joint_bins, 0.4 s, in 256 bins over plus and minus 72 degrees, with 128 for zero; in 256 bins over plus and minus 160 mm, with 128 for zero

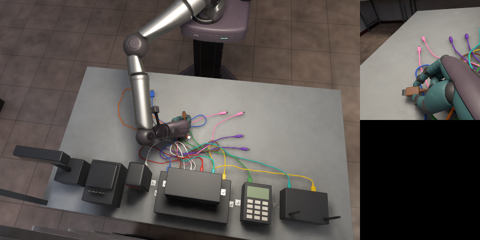R joints 45 100 68 58 -38 98 -69, 459 -42 835, -70 3 -71, -1 100 5, 3, tips 13 33 124, 21 58 126, 6 44 67, -10 40 60, -21 39 54. Torso joints 755. Base. Camera 942 98 1950, -38 -13 -91, -17 98 -7

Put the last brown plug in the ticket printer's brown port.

129 125 129 131 130 128 130 0 128 126 129 128 131 129 128 129 126 128 129 126 127 129 126 128 128 128 128
